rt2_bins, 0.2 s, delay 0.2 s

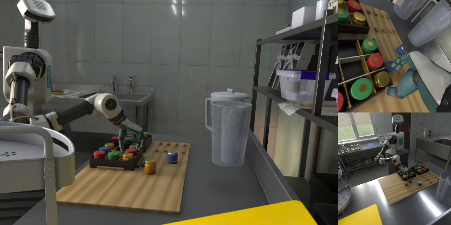R 450 -343 895, 2 0 -100, 92 38 2, 54, tips 15 12 124, 24 81 125, 6 81 125, -10 40 61, -22 40 55. Base. Camera 370 -1476 1253, 20 96 -18, 98 -19 3

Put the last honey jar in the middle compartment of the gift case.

0 149 111 123 128 128 128 114 128 128 128 128 128 128 128 128 128 128 128 129 128 128 129 128 128 128
